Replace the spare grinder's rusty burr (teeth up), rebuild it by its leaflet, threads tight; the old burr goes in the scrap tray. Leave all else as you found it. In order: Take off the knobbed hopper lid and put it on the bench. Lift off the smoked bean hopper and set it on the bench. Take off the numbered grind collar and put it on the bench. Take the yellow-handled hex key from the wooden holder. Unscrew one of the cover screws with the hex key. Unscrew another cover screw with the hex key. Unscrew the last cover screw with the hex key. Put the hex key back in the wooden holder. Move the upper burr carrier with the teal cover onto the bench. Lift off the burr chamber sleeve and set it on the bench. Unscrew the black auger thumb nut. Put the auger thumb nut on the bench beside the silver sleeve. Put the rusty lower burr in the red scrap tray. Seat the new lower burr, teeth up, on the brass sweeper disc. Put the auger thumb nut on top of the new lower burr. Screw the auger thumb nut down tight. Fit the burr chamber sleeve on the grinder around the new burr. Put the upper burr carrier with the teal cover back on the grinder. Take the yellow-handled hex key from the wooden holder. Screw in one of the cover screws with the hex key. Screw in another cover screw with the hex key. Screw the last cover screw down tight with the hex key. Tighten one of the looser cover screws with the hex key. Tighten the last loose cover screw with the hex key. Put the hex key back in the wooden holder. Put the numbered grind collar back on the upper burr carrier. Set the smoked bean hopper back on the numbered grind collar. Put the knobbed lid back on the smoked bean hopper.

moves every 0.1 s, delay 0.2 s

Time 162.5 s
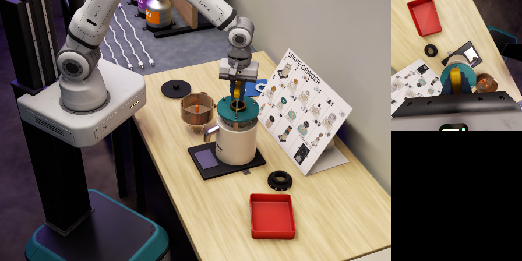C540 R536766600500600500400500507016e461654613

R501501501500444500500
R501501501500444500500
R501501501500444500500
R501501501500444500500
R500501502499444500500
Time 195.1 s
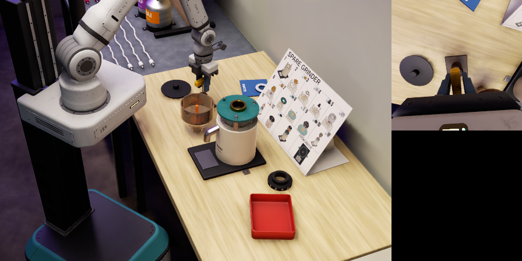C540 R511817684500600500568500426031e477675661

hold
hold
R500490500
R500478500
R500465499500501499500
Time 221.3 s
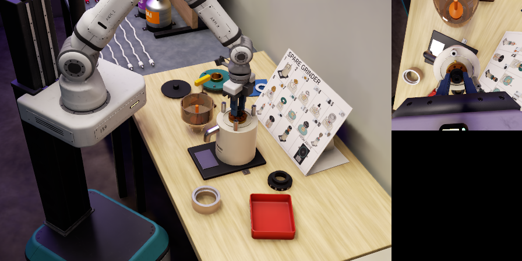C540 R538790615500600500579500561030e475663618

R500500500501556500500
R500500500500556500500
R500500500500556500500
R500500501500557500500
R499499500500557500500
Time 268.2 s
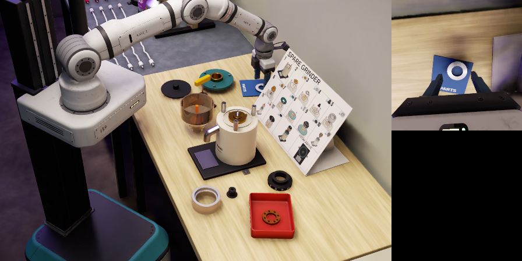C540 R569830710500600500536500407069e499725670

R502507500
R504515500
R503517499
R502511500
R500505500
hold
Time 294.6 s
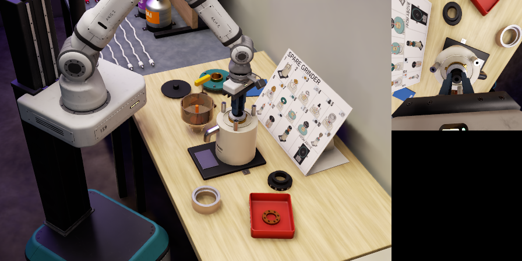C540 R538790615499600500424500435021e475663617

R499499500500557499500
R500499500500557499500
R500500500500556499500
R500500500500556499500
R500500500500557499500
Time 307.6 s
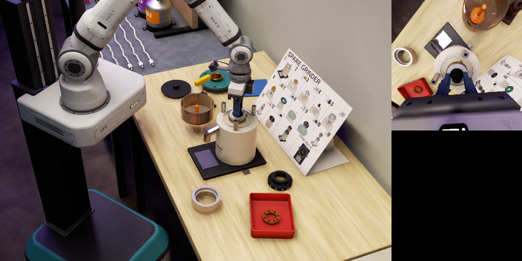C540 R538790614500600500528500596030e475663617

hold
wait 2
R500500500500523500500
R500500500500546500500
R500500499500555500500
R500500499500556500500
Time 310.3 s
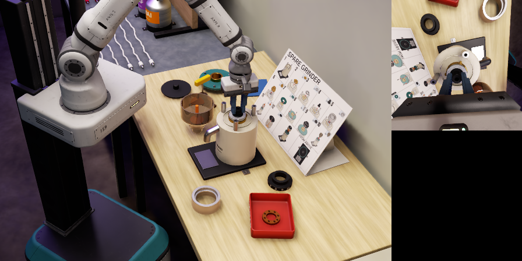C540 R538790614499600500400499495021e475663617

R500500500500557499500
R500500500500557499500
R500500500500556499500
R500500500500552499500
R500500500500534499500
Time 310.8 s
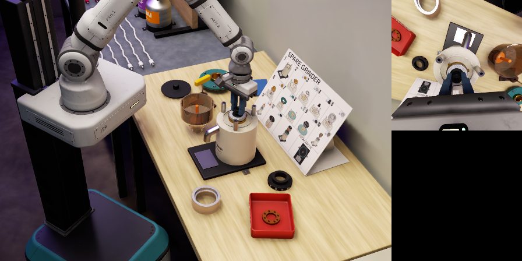C540 R538790614499600500437499578021e475663617

hold
hold
hold
R500500500500500499510
R500500500500500499509
hold
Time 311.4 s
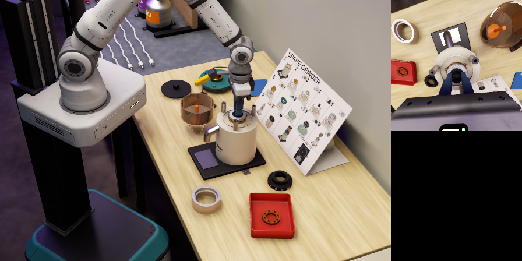C540 R538790615499600500483500598021e475663617

hold
R500499500
hold
R500499500500488500500
R500500500500466500500
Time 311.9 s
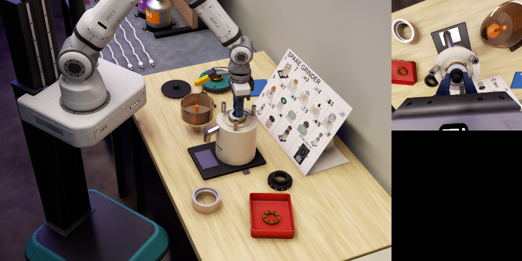C540 R538790615500600500483500598030e475663617

R500500500500449500500
R500500500499444500500
R500500500499444500500
R500500500500444500500
R500500500500444500500
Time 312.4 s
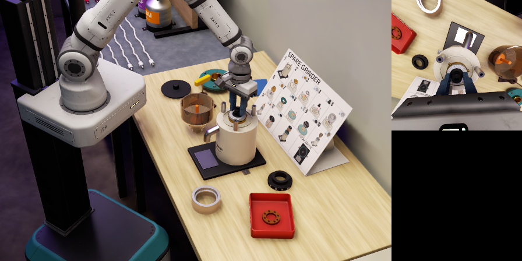C540 R538790615500600500415500552030e475663618

R500499500500444500500
R500499500500443500500
R500500500500443500500
R500500500500444500500
R500500500500444500500
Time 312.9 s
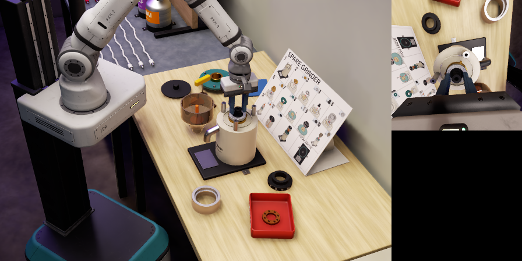C540 R538790614500600500408500462030e475663617

R500500500499444500500
R500500500499444500500
R499500500500444500500
R499499500500443500500
R500499500500443500500
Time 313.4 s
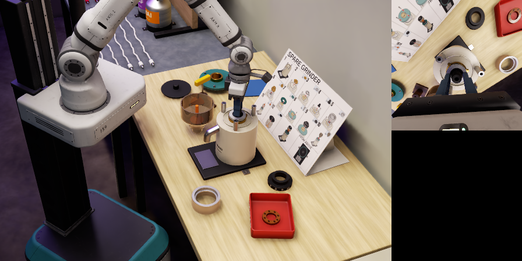C540 R538790615500600500486500401030e475663618

R500500500499444500500
R500500500499444500500
R500500500500444500500
R500500500500444500500
R500500500500444500500
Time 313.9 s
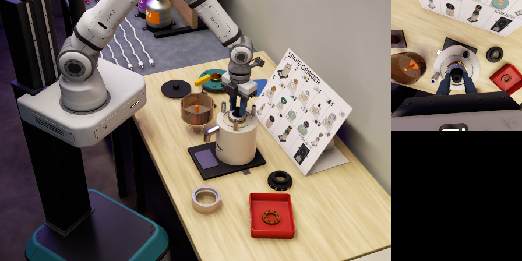C540 R538790615500600500584500446030e475663617

R500500500500443500500
R500499500499444500500
R500500500499444499500
R500500500500444500500
R500500500500444500500
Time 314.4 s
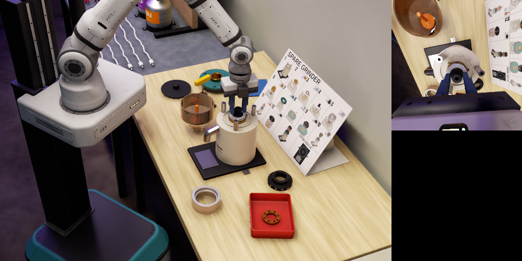C540 R538790614500600500593500536030e475663617

R500500500500444500500
R499499500500456500500
R500499500500478500500
hold
R500500500
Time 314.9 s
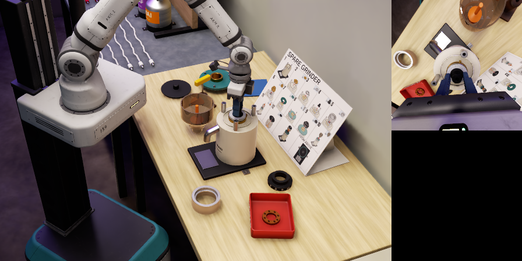C540 R538790614500600500529500596030e475663617

R499500500500500500470
hold
hold
hold
hold
hold
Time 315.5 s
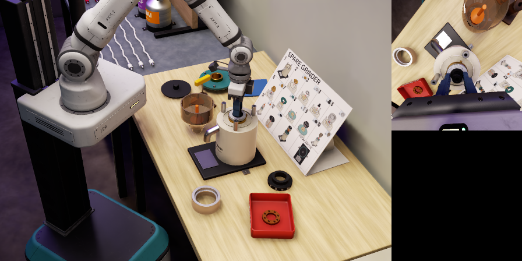C540 R538790614500600500528500596030e475663617

hold
hold
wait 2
R500500499500516500500
R500500499500532500500
R500500499500539500500
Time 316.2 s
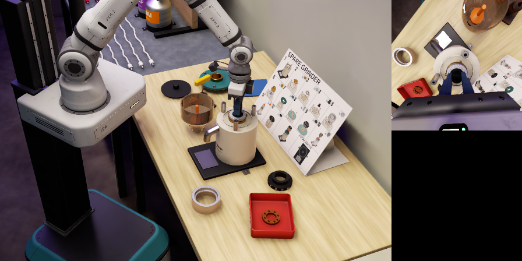C540 R538790615500600500528500596021e475663617

R500500499500540500500
R500500499500540500500
R500500499500540500500
R500500499500540500500
R500500499500540500500
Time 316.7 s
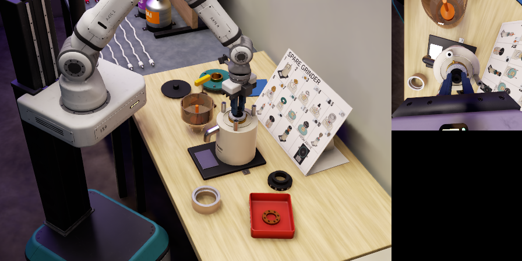C540 R538790615500600500585500553021e475663618

R500500499500541500500
R500500499500542500500
R499500499500542500500
R499500499500541499500
R499500500500532500500
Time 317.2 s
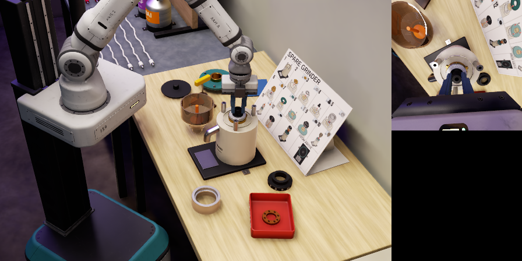C540 R538790615500600500600500492021e475663618

R499500500500521500500
R500500500500516500500
R500500500500514500500
R500500500500514499500
R500500500500516499500
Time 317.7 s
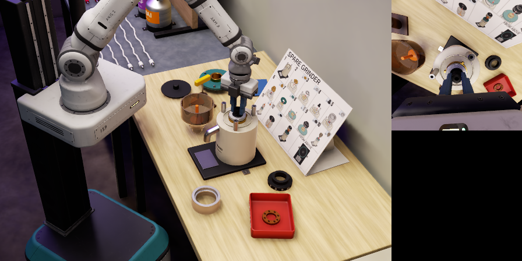C540 R538790614500600500584500445021e475663618

R500500500500526500500
R500500500501534500500
R500500500500493500500
hold
hold
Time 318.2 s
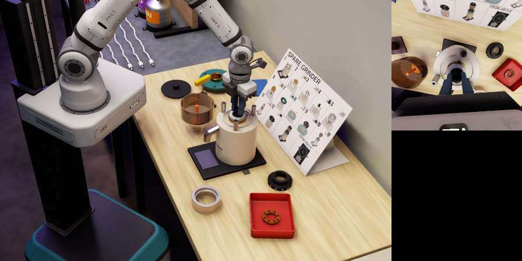C540 R538790614500600500559500420020e475663617

hold
hold
R500500500500504500500
R500500500500511500500
R500500500500511500500
hold
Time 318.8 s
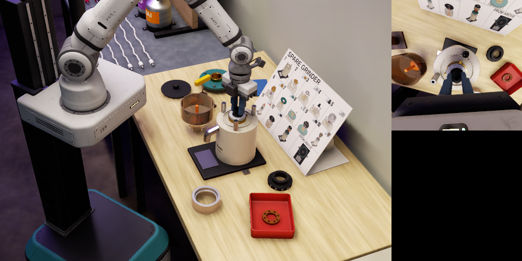C540 R538790614500600500567500426020e475663617

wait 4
R500501500
hold
hold
R500501500500503500514
hold
hold
hold
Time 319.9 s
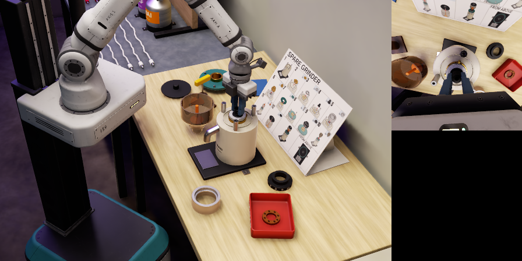C540 R538790614500600500565500424020e475663617

hold
hold
hold
hold
R500490500
R499480498500500499540
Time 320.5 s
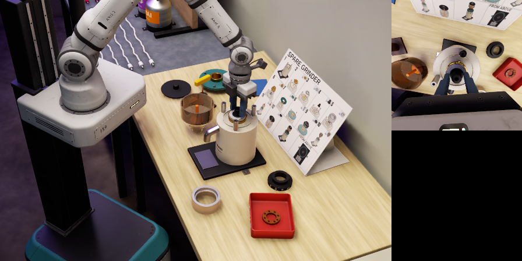C540 R538790614500600500563500422034e475663617

R494472489500502499540
R489472478500504500540
R484481466500505500540
R480494457500505500540
R479505454500505501540
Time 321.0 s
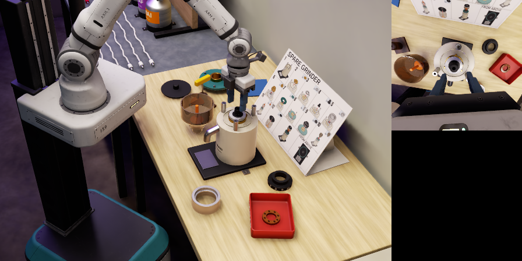C540 R536780610500600500560500420053e468658616

R479511454500505501532
R479517455499505500500
R479521457499505500500
R481525459500505500500
R483528461500505500500
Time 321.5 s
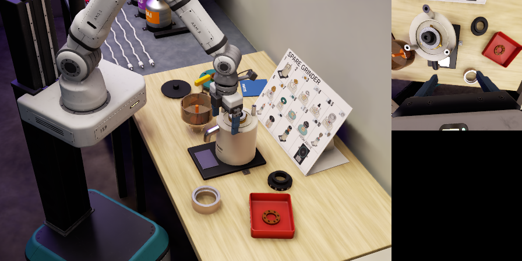C540 R525783586500600500553500415098e464657605

R483533464499505500500
R484537467499505500500
R486541472499505500500
R489543476500505500500
R492543483500505500500
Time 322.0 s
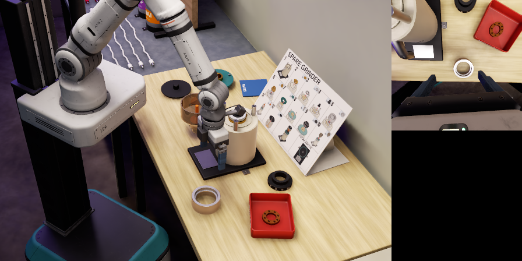C540 R515801564500600500543500410103e471667588

R495541489499505500500
R497532494499503500500
R499521498500502500500
R499510500
R500503500
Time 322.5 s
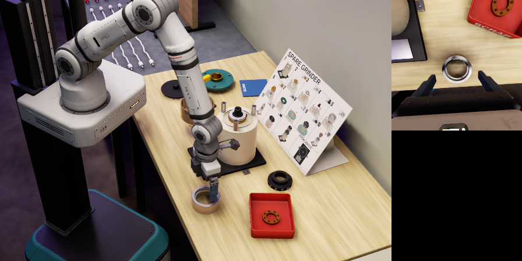C540 R512821557500600500537500407103e478678579

hold
hold
hold
R500506500
R499513500
R499518500
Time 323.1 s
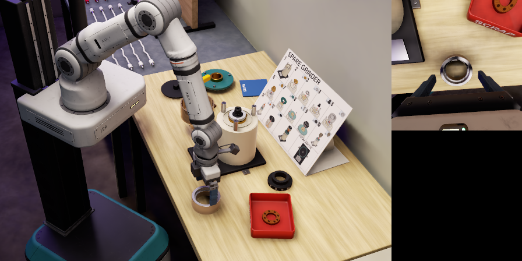C540 R512824557500600500536500407103e480681577

R500518501
R500514501
R500509500
hold
R500501500
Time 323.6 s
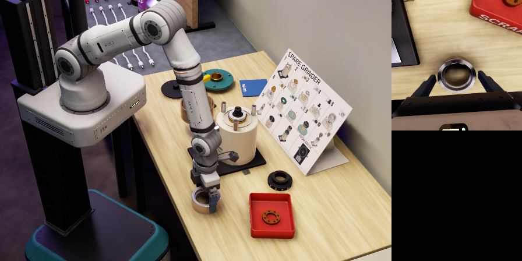C540 R512832557500600500536500407103e483686575

R499500501500500500460
R499500500500500500460
R500500500500500500460
R500500500500500500460
R500500500500500500490
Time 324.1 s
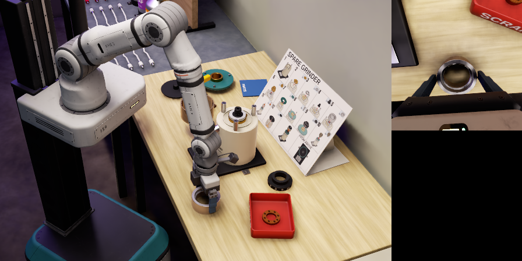C540 R512833557500600500536500407096e484687575

R500500500500500500490
R500500500500500500490
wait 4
R500494500
R500486500
R500475501
R500464502
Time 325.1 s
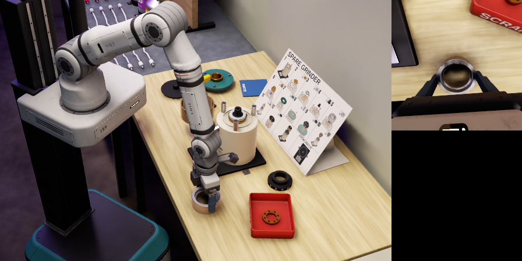C540 R512832557500600500536500407089e483687575

R502454505
R504448508
R506447512
R507448516
R509451521
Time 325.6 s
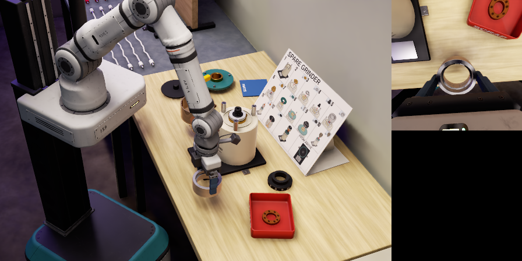C540 R513809560500600500536500407089e472668585

R512453526
R515457531
R517461535
R518467540
R520472543
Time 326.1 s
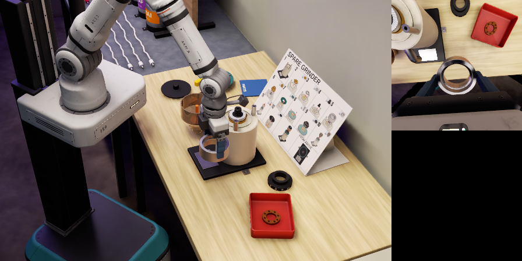C540 R519784573500600500536500407089e461656600

R521479545
R522485547
R523492549
R522499549
R520511543
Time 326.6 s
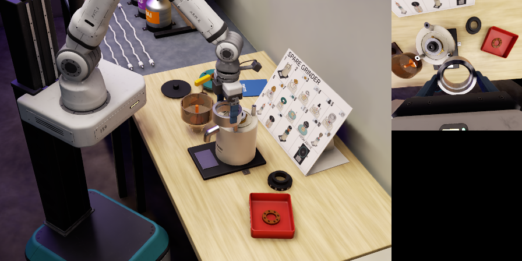C540 R529773595500600499536500407089e460654610

R516522534
R509531519
R503533506
R500527500
R499519499
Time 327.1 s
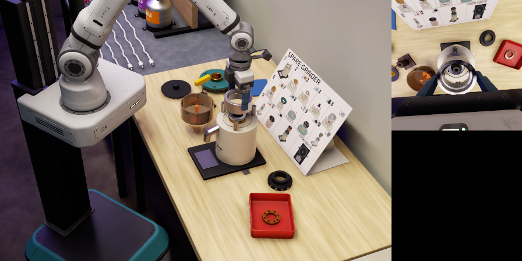C540 R538780615500600499536500407089e469659618

R499509500
hold
R500499500
hold
hold
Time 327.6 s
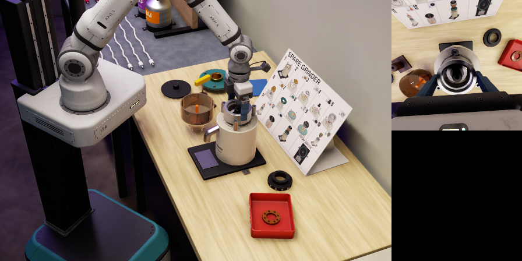C540 R538789615500600500536500407089e474663618

R500501499
R501503499
R501504499
R500503500
R499503500
R499503500
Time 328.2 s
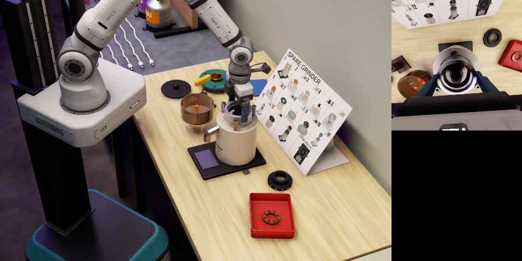C540 R538791614500600500536500407089e476663617

R500502500
hold
hold
R500499500
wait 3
R500500500500500500513
hold
hold
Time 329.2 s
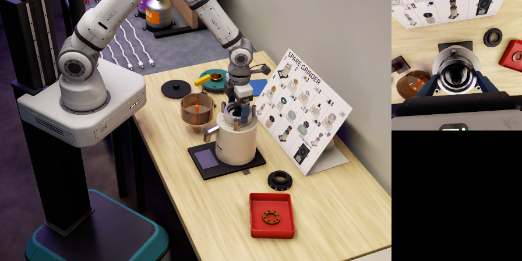C540 R538792614500600500536500407089e476664617

hold
hold
hold
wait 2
R499491500
R499481502500500500462
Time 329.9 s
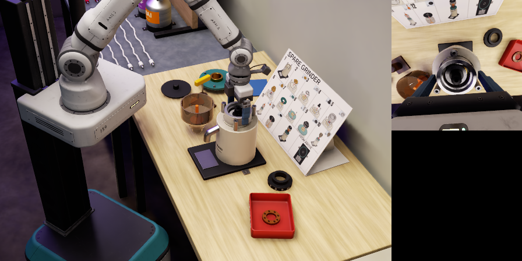C540 R538792614500600500536500407102e476664617

R499470510
R498467520
R496476535
R494489546
R494500552
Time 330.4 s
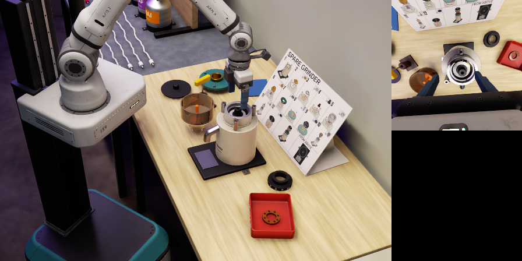C540 R537779620500600500536500407083e469659620

R494505553
R494509552
R494511551
R494514551
R494515551
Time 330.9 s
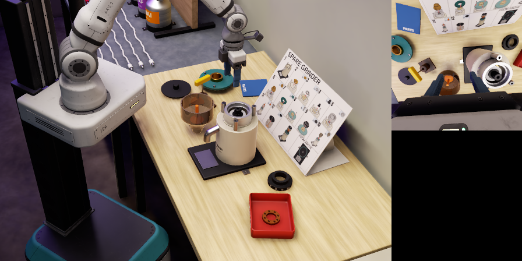C540 R534781651500600499536499407064e468659634

R493516550
R493518549501500500500
R494519549
R495520549
R495521548
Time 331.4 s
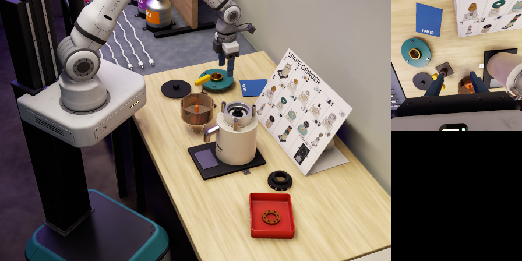C540 R530790675500600499536499407064e471664646

R494523547
R494525546
R494526546
R494528544
R495531541
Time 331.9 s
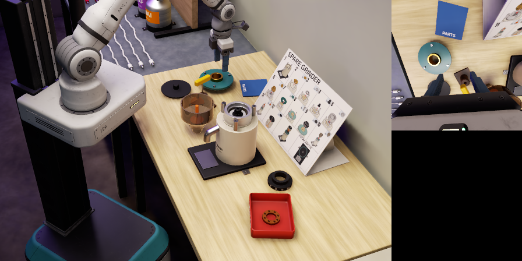C540 R527803703500600499536499407064e476677665

R496534536
R497534529
R498527518
R498519509
R499510502
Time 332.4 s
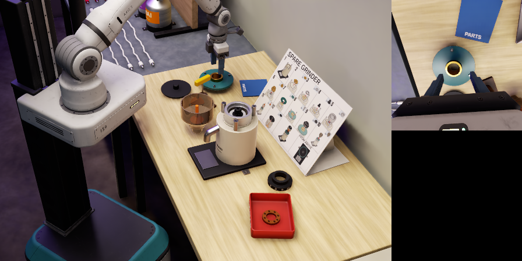C540 R525819719500600499536499407064e478690677

R500503500
hold
hold
hold
R500505500
R500511500
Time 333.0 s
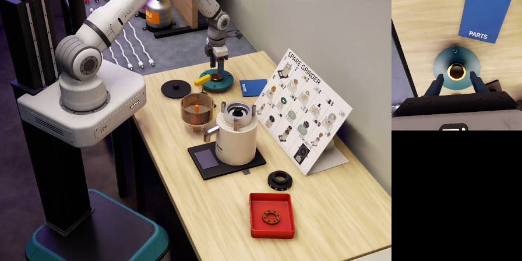C540 R525823721500600500536500407064e479694680

R500514500
R500514499
R500511499
R500508500
hold
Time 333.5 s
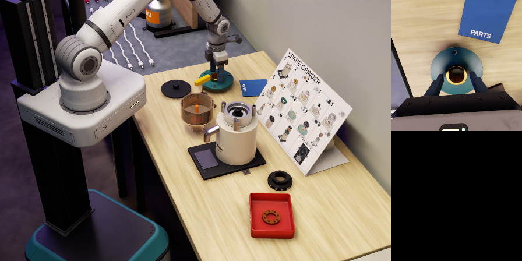C540 R525829720500600500536500407064e481698681

hold
R500499500500500500460
R500500500500500500460
R501500500500500500460
R500500500500500500460
R500500500500500500460
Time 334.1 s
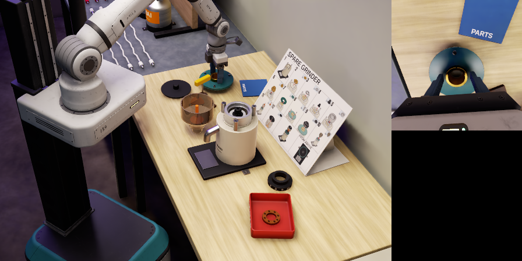C540 R525830720500600500536500407061e481699681

R500500500500500500490
R500500500500500500490
R500500500500500500490
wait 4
R500494500
R500486500
R501473499
R500463498
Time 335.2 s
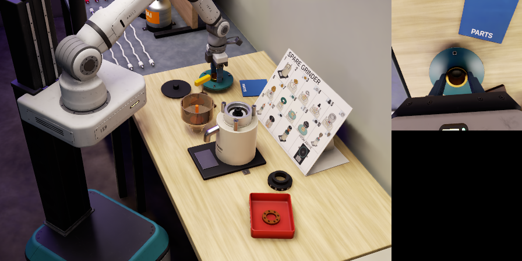C540 R525830720500600500536500407051e481699681

R500451494
R501445490
R502444483
R503448478
R504452472
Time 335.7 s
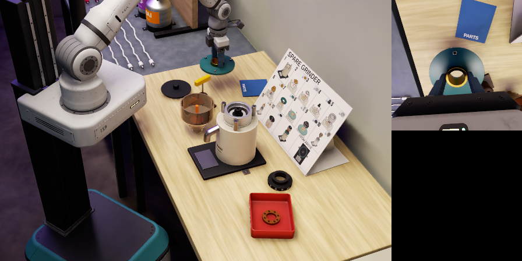C540 R525805716500600500536500407051e475682673

R504454467
R504458463
R505462460
R506466457
R505469454
